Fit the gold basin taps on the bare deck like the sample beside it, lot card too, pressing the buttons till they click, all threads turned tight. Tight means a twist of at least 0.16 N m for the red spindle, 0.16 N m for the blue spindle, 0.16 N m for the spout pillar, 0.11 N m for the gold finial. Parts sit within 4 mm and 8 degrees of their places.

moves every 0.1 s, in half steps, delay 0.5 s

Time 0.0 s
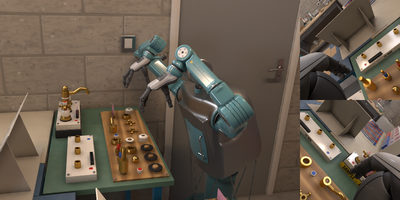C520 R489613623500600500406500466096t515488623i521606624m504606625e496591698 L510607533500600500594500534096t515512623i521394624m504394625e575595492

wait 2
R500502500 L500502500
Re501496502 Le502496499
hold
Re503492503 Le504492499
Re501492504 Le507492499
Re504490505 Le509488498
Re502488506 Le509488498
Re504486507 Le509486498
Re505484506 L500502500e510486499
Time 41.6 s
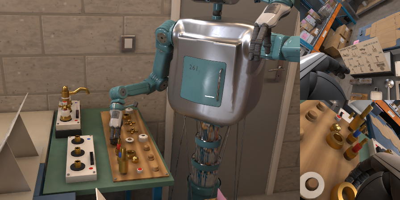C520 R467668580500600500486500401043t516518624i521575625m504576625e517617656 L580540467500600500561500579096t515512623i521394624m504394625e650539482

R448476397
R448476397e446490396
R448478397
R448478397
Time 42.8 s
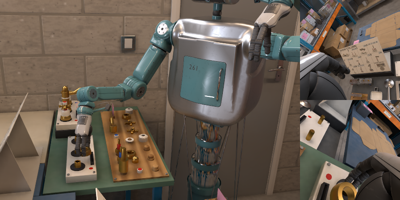C520 R440652525501600500486501401043t516518624i521575625m504576625e485611604 L580540467500600500561500579096t515512623i521394624m504394625e650539482

R500502500
R500514500
R500526500
R500528500
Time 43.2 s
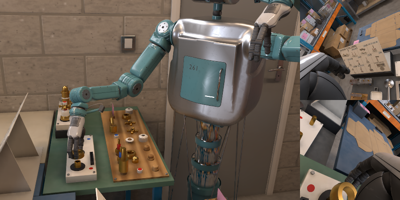C520 R436650518500600500486500401043t516518624i521575625m504576625e482606597 L580540467500600500561500579096t515512623i521394624m504394625e650539482

R500522500
R500520500
R500520500
R500522500
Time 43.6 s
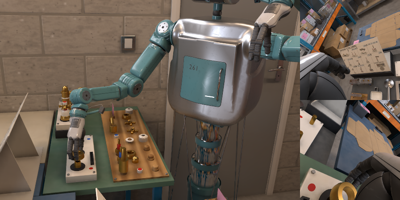C520 R436653518500600500486500401043t516518624i521575625m504576625e482606597 L580540467500600500561500579096t515512623i521394624m504394625e650539482

R500522500
R500514500
hold
hold
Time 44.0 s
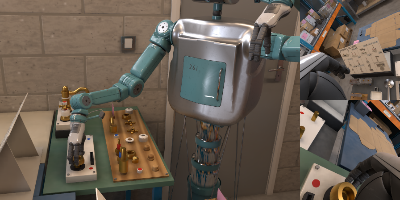C520 R436658518500600500486500401043t516518624i521575625m504576625e482606596 L580540467500600500561500579096t515512623i521394624m504394625e650539482

hold
hold
R500502500502502499500t500508499i500495499m500497499
R500500500502504499500t500501500i500499500m500499500
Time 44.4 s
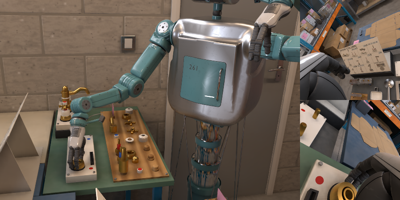C520 R436661518500600500486500401043t516518624i521575625m504576625e483606596 L580540467500600500561500579096t515512623i521394624m504394625e650539482

R500500500500504500500t500499500i500501500m500501500e497500505
R500496500t500499500i500502500m500502500e493502511
R501472504t500499500i500503500m500503500e492502515
R504450517500496500500t500498500i500503500m500503500e495508525
R515460558500498500500t500494500i500506500m500507500e506528563
R529486602500502500500e523546601
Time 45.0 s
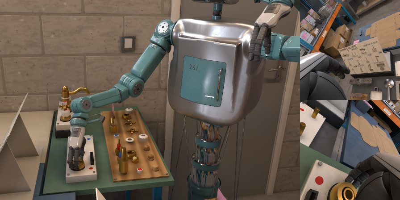C520 R436661518500600500485500401045t515516624i521576625m504576625e483606595 L580540467500600500561500579096t515512623i521394624m504394625e650539482

R534498623500504500500i500504500e532546620
R535500628502504499500e536534622
R535502628502504499500e539522619
R534502626502504499500e545510617
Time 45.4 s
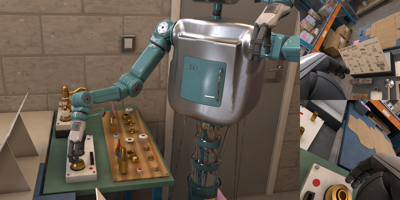C520 R436654520500600500485500401050t515514624i521579625m504579626e482607599 L580540467500600500561500579096t515512623i521394624m504394625e650539482

R535502628500504497500e549500616
R534502629500506497500e555492613
R534504626e561484608
R534504626502504499500e564474603
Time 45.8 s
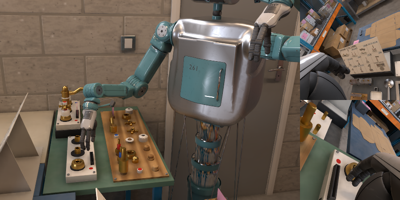C520 R444654546499600500483500402059t515510624i521584625m504585625e488615623 L580540467500600500561500579096t515512623i521394624m504394625e650539482

R534502626500504500500e569466596
R534502626500504500500e575460588
R534502623502504499500e578456576
R534502623503506500500e582454562
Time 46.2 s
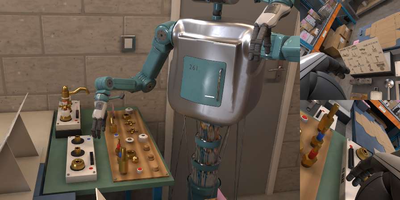C520 R451654573500600499479500402060t515510624i521584625m504585625e498616647 L580540467500600500561500579096t515512623i521394624m504394625e650539482

R534502626e586456548
R534502626502504499500e581456539
R536502625502504499500
R534502623502506499500
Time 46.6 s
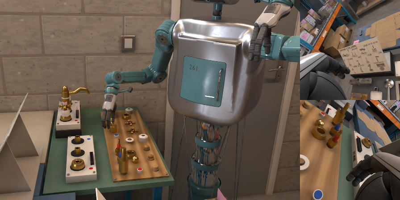C520 R459654600500600499476499403060t515510624i521584625m504585625e514609668 L580540467500600500561500579096t515512623i521394624m504394625e650539482

R533502625
R532506617500504500500
R523520585
R516534549
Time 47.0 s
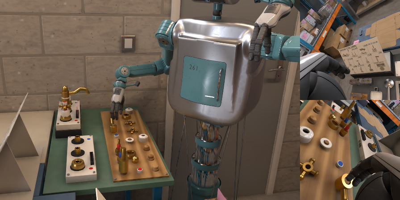C520 R466654627500600500473500404060t515510624i521584625m504585625e532600679 L580540467500600500561500579096t515512623i521394624m504394625e650539482

R507528520
hold
hold
hold
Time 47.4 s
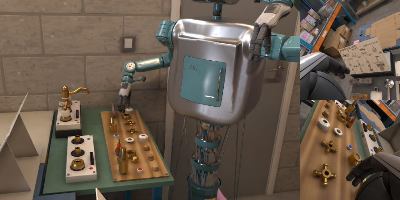C520 R473655652500600500470500405060t515510624i521584625m504585625e544589684 L580540467500600500561500579096t515512623i521394624m504394625e650539482

R499520498500502500500
R499538498
R500542500
R500532500
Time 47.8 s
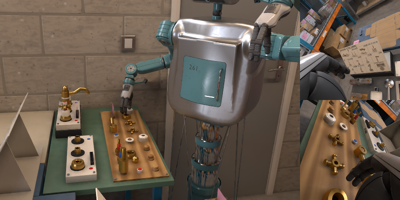C520 R474660656500600500470500405060t515510624i521584625m504585625e545590684 L580540467500600500561500579096t515512623i521394624m504394625e650539482

R500518500
hold
hold
hold
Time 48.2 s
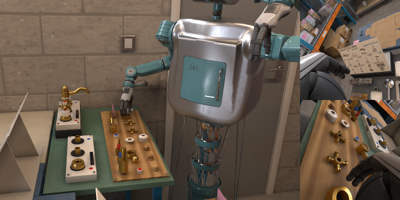C520 R474665656500600500469500405060t515510624i521584625m504585625e545591683 L580540467500600500561500579096t515512623i521394624m504394625e650539482

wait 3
R500500503
hold
R500500500
hold
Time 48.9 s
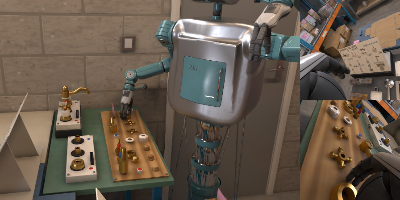C520 R474668656500600500469500405060t515510624i521584625m504585625e544594681 L580540467500600500561500579096t515512623i521394624m504394625e650539482

Rt500504500i500497500m500497500
Rt500506500i500495500m500495500
Ri500495500m500495500
Rt500505500i500495500m500495500
Rt500504500i500495500m500495500
Ri500495500m500495500
Rt500499500i500495500m500495500
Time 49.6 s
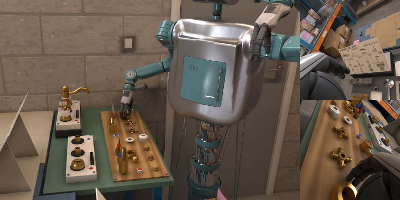C520 R474668656500600500469500405059t515510624i521583625m504584625e544593682 L580540467500600500561500579096t515512623i521394624m504394625e650539482

Rt500503500i500498500m500499500
Rt500510498i499496499m500498499
Rt501517497i499493498m500497498
Rt501517497i499492498
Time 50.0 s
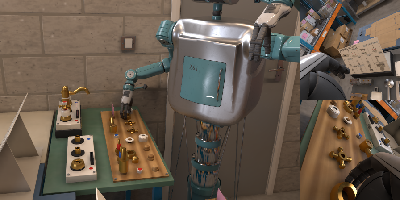C520 R474668656500600500469500405046t516516624i521577625m504578626e544593682 L580540467500600500561500579096t515512623i521394624m504394625e650539482

Rt501516497i500490498m500493498
hold
hold
R500470500m501494499
R497438497
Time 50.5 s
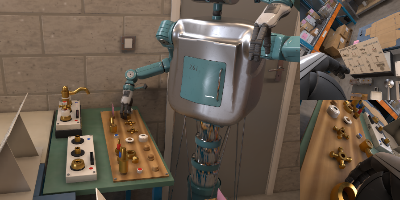C520 R474668656500600500469500405042t516518624i521575625m504576625e544593682 L580540467500600500561500579096t515512623i521394624m504394625e650539482

R485424473i499491499m501493499
R470428447t500508499i500494500m500495500e481496508
R451454418i500495500m500496500e461536486
R450482419500500500500t499494503i500502502m500499501e452548478
R472498455t499495503i500501502m500497501
R494500490t499497502i500499501
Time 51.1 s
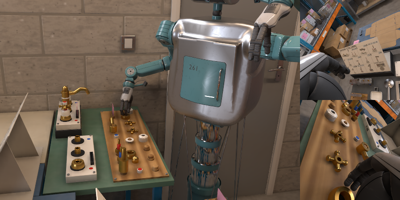C520 R474662656500600500469500405025t516529622i521567624m504571624e545591683 L579540467500600500561500579096t515512623i521394624m504394625e650539482

Rt499502501i500496500m500496500
Rt500504500i500495500m500496500
Rt500504500i500496500m500496500
Rt500504500i500495500m500496500
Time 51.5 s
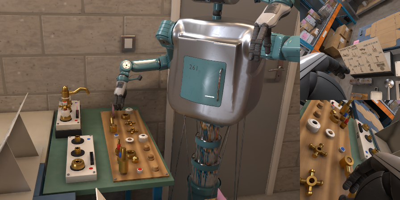C520 R466652642500600500469500405015t516535622i521562624m504567624e538595682 L579540467500600500561500579096t515512623i521394624m504394625e650539482

R500500500t500504500i500495500m500496500
Rt500504500i500495500m500496500
Rt500504500i500495500m500496500
Rt500504500i500495500m500495500
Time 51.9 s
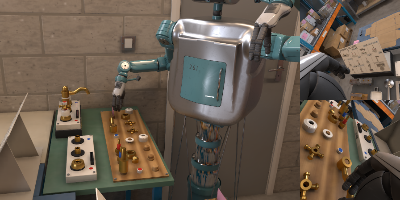C520 R465652640500600500469500405014t515533624i521561625m505563625e537596682 L580540467500600500561500579096t515512623i521394624m504394625e650539482

R504504507t500494500i500508500m500505500
R512512524t500487500i500517501m500512500
R524520543t500482500i500519500m500518500
R531528561t500481500i500520499m500518500
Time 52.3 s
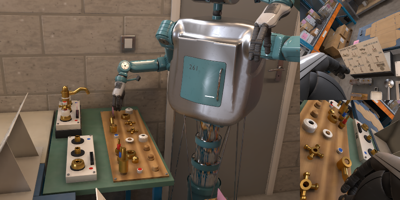C520 R465652640500600500469500405004t515537624i521555626m505558625e537596682 L580540467500600500561500579096t515512623i521394624m504394625e650539482

R532530565t500481500i500518499m500518500
R526526552
R517518533t500492500
R507508515
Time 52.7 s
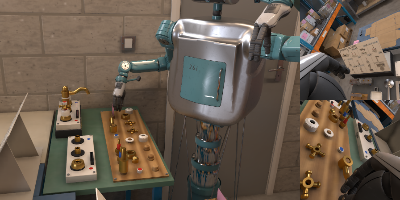C520 R466653642500600500469500405010t515534624i521559626m505560625e538595682 L580540467500600500561500579096t515512623i521394624m504394625e650539482

hold
hold
hold
hold
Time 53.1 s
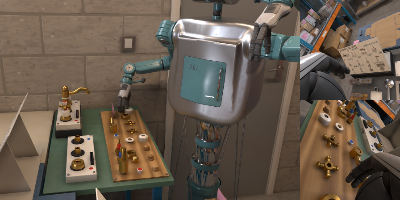C520 R472659655500600500469500405054t515513625i521582626m504582625e544593682 L580540467500600500561500579096t515512623i521394624m504394625e650539482

hold
R499500498
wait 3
R502520499500498500500
R502538499
R500542500
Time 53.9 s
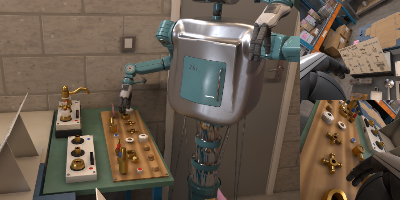C520 R473660656500600500469500405060t515510625i521584625m504584625e545593682 L580540467500600500561500579096t515512623i521394624m504394625e650539482

R500534500
R501520502
hold
R500500500
hold
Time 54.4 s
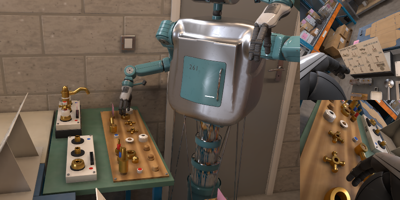C520 R473664656500600500470500405060t515510625i521584625m504584625e544594681 L580540467500600500561500579096t515512623i521394624m504394625e650539482

Rt500505500i500498500m500497500
Rt500507500i500495500m500495500
hold
Rt500505500i500495500m500495500
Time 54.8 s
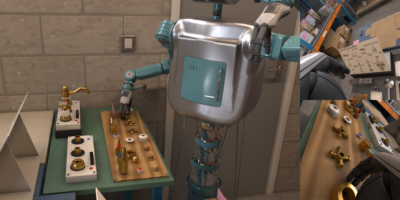C520 R473668656500600500470500405060t515510625i521584625m504584625e543596679 L580540467500600500561500579096t515512623i521394624m504394625e650539482

Rt500504500i500495500m500495500
Rt500504500i500495500m500495500
Rt500499500i500495500m499500500
Rt500502500i500498500m500499500
Rt500509498i500496499m500498499
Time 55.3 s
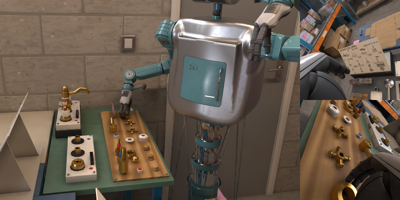C520 R473668656500600500470500405049t515515625i521580626m504580625e543596679 L580540467500600500561500579096t515512623i521394624m504394625e650539482

Rt501516497i500492498m500495499
Rt501517497i500491498
Rt501516497i500490498m500493499
hold
hold
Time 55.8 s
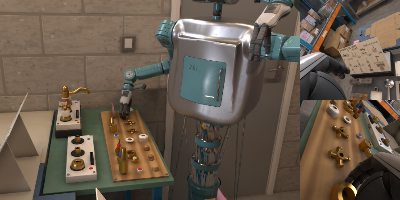C520 R473668656500600500470500405044t515517624i521575625m504576625e543596679 L580540467500600500561500579096t515512623i521394624m504394625e650539482

R500470500
R496440495
R486424475
R470426447
R452452420
R440482399e433536489
R435496387
R435496384
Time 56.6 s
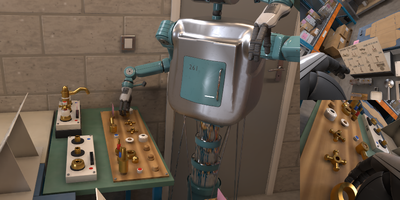C520 R473662656500600500470500405042t516518624i522574625m504576626e544594681 L579540467500600500561500579096t515512623i521394624m504394625e650539482

R437496386
R436498389
R435498387e408536442
R435496387e409532433
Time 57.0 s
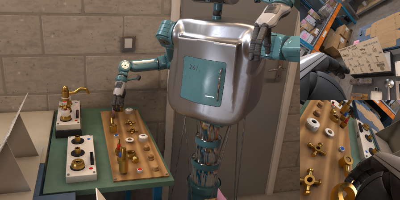C520 R464652640500600500470500405042t516518624i522574625m504576626e535595682 L580540467500600500561500579096t515512623i521394624m504394625e650539482

R435496387e411524426
R436498389e414518421
R436496389e420512413
R439496392
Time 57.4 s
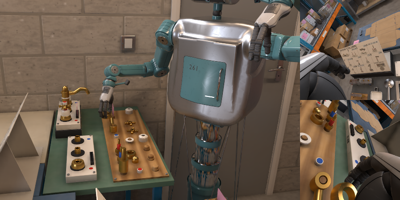C520 R450651616501600500470501405042t516519624i522574625m504576626e515604675 L580540467500600500561500579096t515512623i521394624m504394625e650539482

R450498411
R465498435
R481500466
R495500488
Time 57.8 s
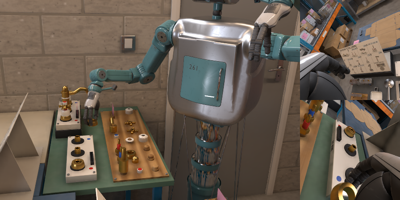C520 R436651592501600501470501405042t516519624i522574625m504576626e495609659 L580540467500600500561500579096t515512623i521394624m504394625e650539482

hold
hold
R501514502
R501526502
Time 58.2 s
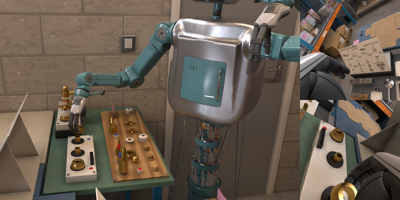C520 R425651573500600501470501405042t516519624i522574625m504576626e482609643 L579540467500600500561500579096t515512623i521394624m504394625e650539482

R501528502
R501522502
R501520502
R501520502
